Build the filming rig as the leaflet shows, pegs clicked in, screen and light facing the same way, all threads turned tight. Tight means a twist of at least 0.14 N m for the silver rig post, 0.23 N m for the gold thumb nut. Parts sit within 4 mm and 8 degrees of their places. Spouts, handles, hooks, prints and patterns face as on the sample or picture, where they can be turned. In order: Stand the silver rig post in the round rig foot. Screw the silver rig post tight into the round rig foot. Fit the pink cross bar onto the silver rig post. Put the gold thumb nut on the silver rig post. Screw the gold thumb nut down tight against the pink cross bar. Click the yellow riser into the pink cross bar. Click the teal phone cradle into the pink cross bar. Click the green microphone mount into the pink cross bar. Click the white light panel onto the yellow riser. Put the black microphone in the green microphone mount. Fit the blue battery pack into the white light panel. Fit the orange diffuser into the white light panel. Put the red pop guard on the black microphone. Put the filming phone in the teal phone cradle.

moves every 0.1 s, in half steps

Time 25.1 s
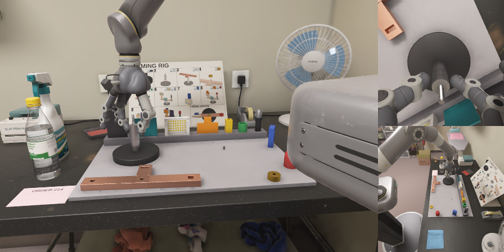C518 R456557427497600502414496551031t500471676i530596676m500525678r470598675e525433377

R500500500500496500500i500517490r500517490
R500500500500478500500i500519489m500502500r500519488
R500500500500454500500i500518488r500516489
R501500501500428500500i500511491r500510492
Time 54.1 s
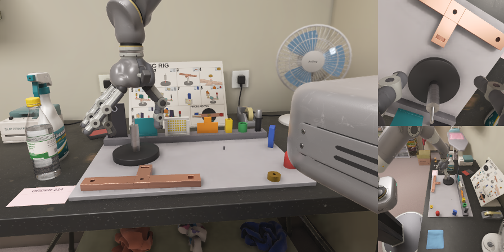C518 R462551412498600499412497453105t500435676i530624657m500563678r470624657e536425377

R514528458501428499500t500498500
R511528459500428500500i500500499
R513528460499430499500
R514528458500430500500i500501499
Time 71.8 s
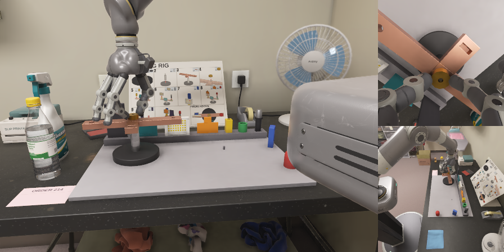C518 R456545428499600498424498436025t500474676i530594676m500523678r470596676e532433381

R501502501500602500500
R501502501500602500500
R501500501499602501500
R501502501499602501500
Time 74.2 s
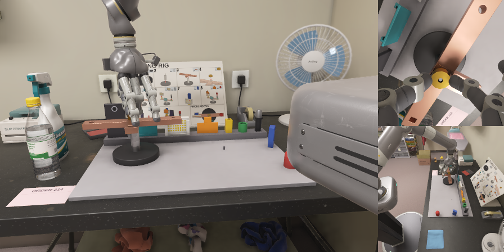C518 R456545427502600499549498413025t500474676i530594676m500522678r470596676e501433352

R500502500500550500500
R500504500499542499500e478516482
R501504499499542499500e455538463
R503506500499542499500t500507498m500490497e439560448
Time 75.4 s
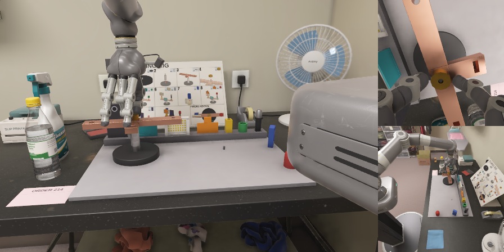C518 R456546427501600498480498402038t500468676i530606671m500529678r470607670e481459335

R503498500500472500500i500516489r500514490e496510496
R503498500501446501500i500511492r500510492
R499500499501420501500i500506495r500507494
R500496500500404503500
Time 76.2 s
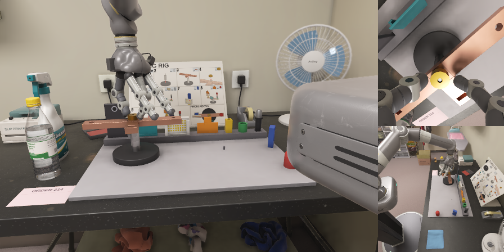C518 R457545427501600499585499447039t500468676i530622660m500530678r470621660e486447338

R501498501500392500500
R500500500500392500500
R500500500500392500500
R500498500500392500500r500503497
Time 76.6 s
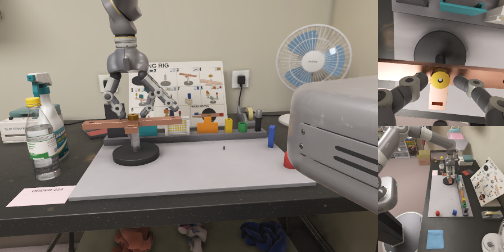C518 R457545428501600500596499528039t500468676i530622660m500530678r470620661e492440343

R500498500500392500500
R500500500500392500500
R500502500500392500500r500503497
R500502500500396500500t500504500i500503497m500496500r500505495
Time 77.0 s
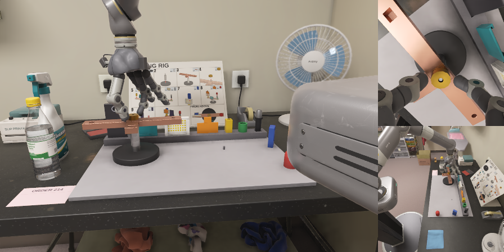C518 R457545428501600501543498590039t500468676i530622660m500530678r470619662e498434348

R500500500499412501500t500505500m500495500
R500500500499436501500m500495500e513492512
R500500500500466500500t500504500m500495500
R500500500t500505500m500495500
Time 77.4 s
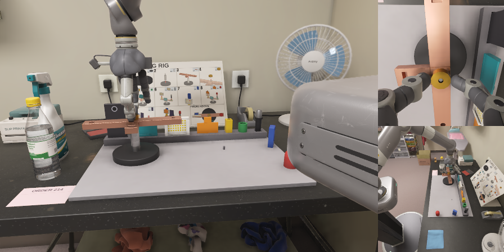C518 R457546428500600501494499600030t500472676i530621660m500525678r470619662e501431351

R501500501500500500500t500501500i500503497m500497499
R501500501t500504498i500501499m500491497r500503497
R500500500500504500500t500508497i500497502m500486495r500499501
R500500500500526500500t500509497i500494505m500486495r500495504
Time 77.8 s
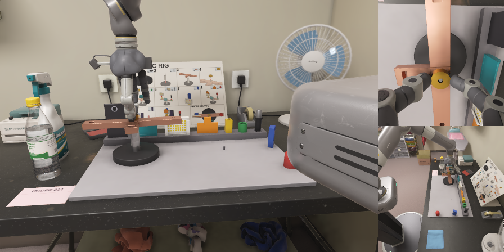C518 R457546428500600501495499600027t500473675i530618663m500524678r470617664e501432351

R500500500500554500500t500510497i500493505m500486495r500494504
R501500499500582500500i500495503r500494504
R501500499500602500500i500496503r500494504
R500500500500610500500i500493504r500492505
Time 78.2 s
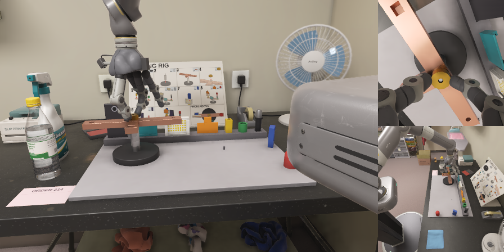C518 R457546428501600501551499586026t500474675i530610668m500523678r470610668e497434348

R500500500500612500500
R501500499500612500500i500496502r500495503
R503500500500610500500i500495502r500496502e468534476
R503500500499610499500i500495503r500496502
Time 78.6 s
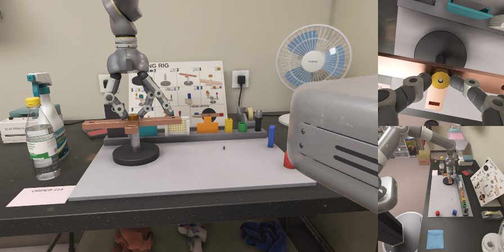C518 R457546428501600500598499518026t500474675i530603672m500523677r470603673e491441342

R501500499500612497500i500494503
R501500499501612499500i500495502r500497501
R501500499500612500500
R503500500500612500500i500497501r500497501
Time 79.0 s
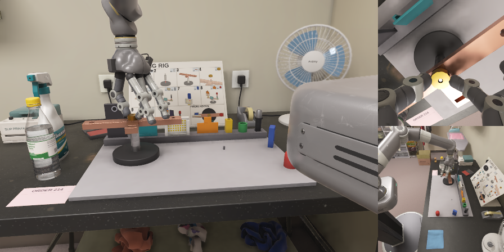C518 R457546427501600499578499437026t500474675i530596676m500523677r470598675e486448338

R501500501500612500500r500496502
R501500499499610499500
R501502499499608499500t500507498m500490497r500498501
R501502501500590500500t500502499m500497499r500501499e483544486
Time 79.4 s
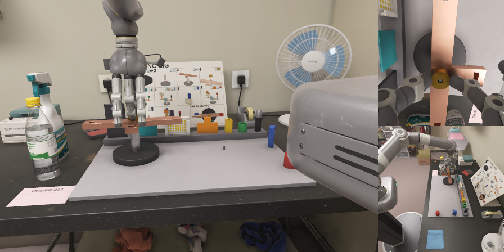C518 R456546427500600499504499400026t500474675i530595676m500523677r470595676e481457335

R503500500500566500500t500499500i500501500m500501500r500502499e480560484
R503500500499536499500t500498500m500502500
R500502500t500496500m500503500
R500500500500500500500t500495500m500504500
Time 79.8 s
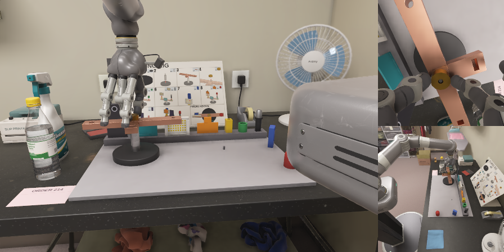C518 R457546427500600499472499404030t500472675i530596676m500526678r470597675e479465333

Rt500497500i500508496m500504500r500508496
R500500500500496500500t500498500i500516491m500503500r500517490
R501500501500474500500i500517490r500516490
R501498501500446500500t500499500i500516489m500501500r500516489e504486501
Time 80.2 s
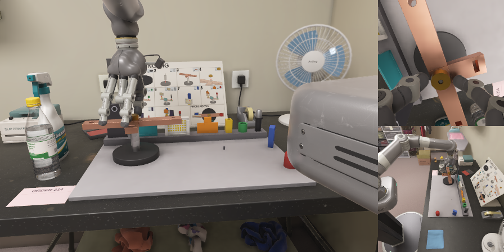C518 R457546428500600499481499402038t500468676i530610669m500529678r470611668e479464333

R501496499500418500500i500513490r500512491
R499498499500398500500i500510492r500509493
R500498500500390500500i500506495r500505496
R501496501500388500500
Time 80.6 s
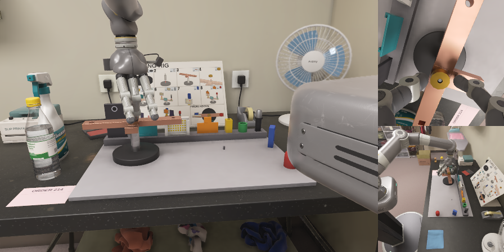C518 R457545427501600499551499414039t500468676i530624658m500530678r470624658e482456335

R500496500499388501500i500501499
R500498500499390501500
R501500501501390501500e519466512
R500500500501388501500
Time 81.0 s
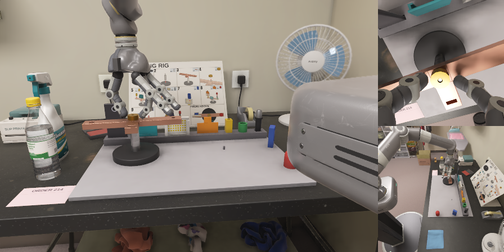C518 R457545428501600499596499472039t500468676i530624657m500530678r470624657e486447339

R500498500500388500500
R500498500500390500500
R500500500500390500500
R500500500500390500500
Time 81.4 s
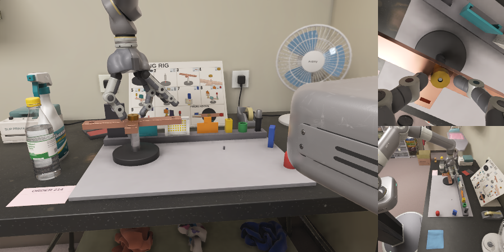C518 R457545428501600501578499563039t500468676i530624657m500530678r470624657e492439343

R500500500500390500500
R500500500500392500500t500503500m500496500e525476520
R500500500500410500500t500504500
R500502500500434500500t500504500m500495500
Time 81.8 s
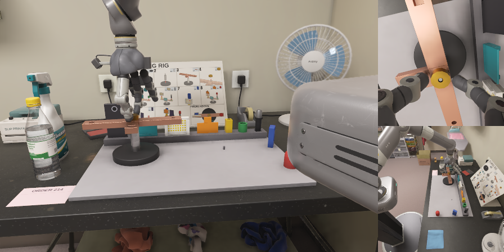C518 R457545428501600501510498600034t500470675i530624657m500527678r470624657e498434348

R500500500499466501500t500504500m500495500
R500498500499490501500t500504500m500495500
Rt500499500m500499500
R500500500t500503499i500498501m500494498
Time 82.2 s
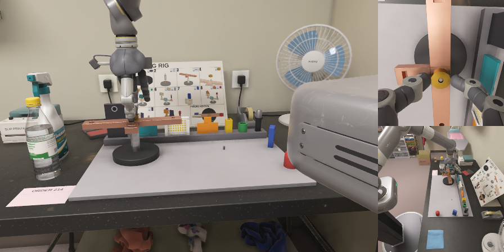C518 R456545428500600501494499600029t500472676i530624657m500525678r470624657e499433349

R500500500500506500500t500506498i500494505m500489496r500496504
R501500499500526500500t500509497i500493506m500485495r500491507
R501500499500552500500i500492506r500491507
R501500499500582500500t500509497i500492506r500492506e474520478
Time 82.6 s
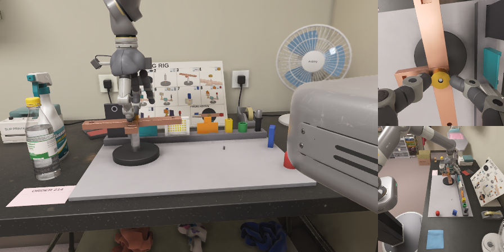C518 R457546428500600501514499599027t500473675i530617663m500523678r470617664e498434348

R501500499500604500500t500509498i500492506r500492506
R500500500501610499500i500492505r500492505
R500500500500610500500i500492505r500492505
R501500499500612500500i500492505r500492505
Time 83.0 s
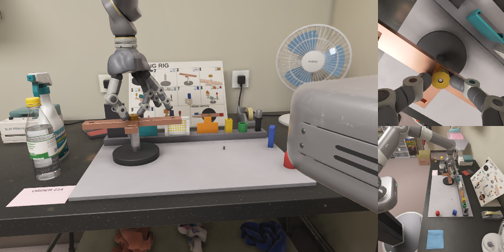C518 R457546428501600501582499557026t500473675i530607670m500523678r470607670e492440343

R501500499499612499500i500492505r500492505e471538478
R500502500499612499500i500492504
R500502500500610500500
R503500500501612499500
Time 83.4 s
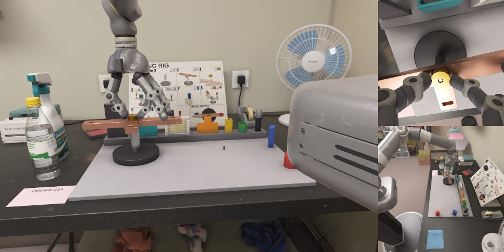C518 R457546427501600500597499475026t500473676i530598675m500523678r470600675e486448338

R503502500500612497500i500497501
R501502501500610500500
R503502500500610500500e481544485
R503502500499612499500
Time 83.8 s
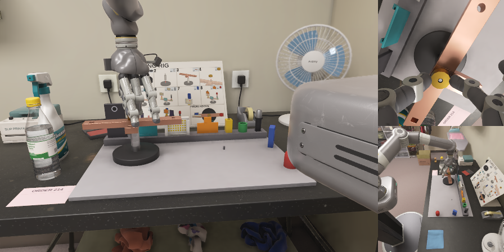C518 R456545427500600499545499411026t500473676i530595676m500523678r470599675e481457335

R501502501499608499500t500507498m500490497
R503502500500590500500t500502499m500496499
R503502500500566500500t500499500m500501500e488540492
R503502500500536500500t500498500m500502500
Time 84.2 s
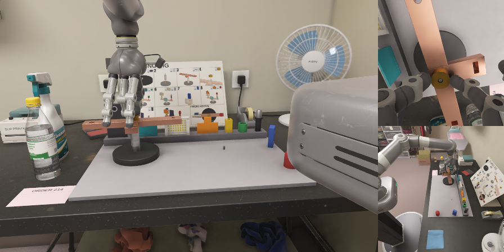C518 R456545427499600499478499402029t500472676i530595676m500524678r470599675e479465333

R503502500499512499500t500497500m500503500
Rt500496500m500504500
Rt500496500
Rt500498500i500514493m500503500r500511493
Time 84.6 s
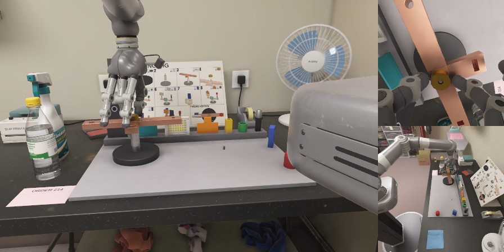C518 R457546427500600499473499404036t500468676i530595676m500528678r470599675e478467333

R500498500500496500500i500517491r500515491
R500498500500474500500i500517490r500515490
R500498500501446501500i500516489m500501500r500512491
R500498500501418501500i500513490r500505496e507470504
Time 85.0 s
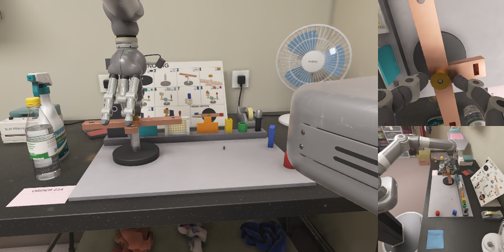C518 R457546427500600499493499400039t500468676i530615665m500530678r470614666e479464333

R500498500500398500500i500509493r500507494
R500498500500390500500r500505496
R500496500500388500500i500503497r500505496
R501496501500390500500r500505496
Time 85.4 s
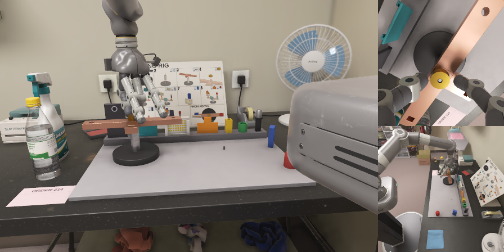C518 R457545427501600499560499420039t500468676i530623658m500530678r470618663e482455335

R500498500500390500500r500505495e517464514
R500500500500390500500r500504496
R500500500500388500500r500504496
R500498500500388500500r500503497
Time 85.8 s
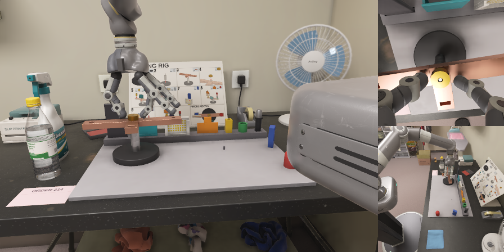C518 R457545428502600500600498504039t500468676i530625657m500530678r470621661e487446339

R501498501500390500500
R500500500499390501500e523470516
R500500500499388501500r500503497
R500502500500388500500
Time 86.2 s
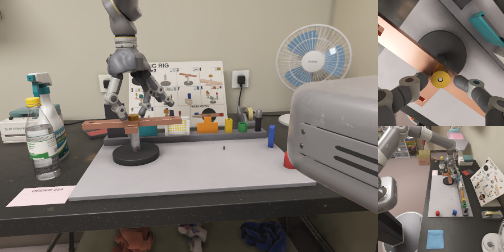C518 R457545428501600501563499578039t500468676i530625657m500530678r470619662e492439343

R500500500501392501500t500504500m500495500r500506495
R500500500501412501500t500505500
R500500500500434500500t500505500m500495500
R501500499499464499500t500505500m500495500
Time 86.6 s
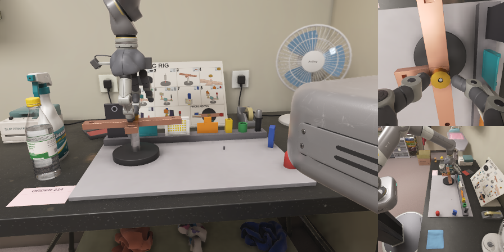C518 R457546428500600502504498600032t500471676i530625657m500526678r470623659e498434348

Rt500505500m500495500
R500500500t500505500m500495500
Rt500503499i500499501m500495498r500500499
Rt500506498i500493506m500489496r500497503
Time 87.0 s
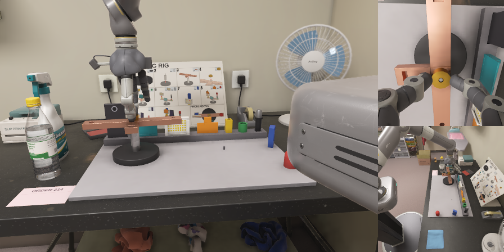C518 R457546428500600501494499600026t500474676i530625657m500524679r470624658e498434348

R500500500t500509496m500485494r500493506
R500500500500514500500i500492506r500492507
R500500500500540500500t500510497i500492506m500484495r500491507
R500498500500568500500i500492506r500492506
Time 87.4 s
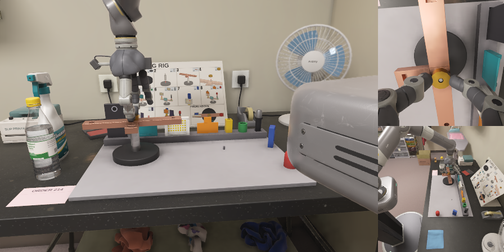C518 R457546428501600501508499600024t500475675i530615664m500522678r470614666e497435347

R500498500500592500500i500492505r500495503e474522473
R501500499500606500500i500492505r500497502
R500500500500612500500i500492505
R501500501500612500500i500492505
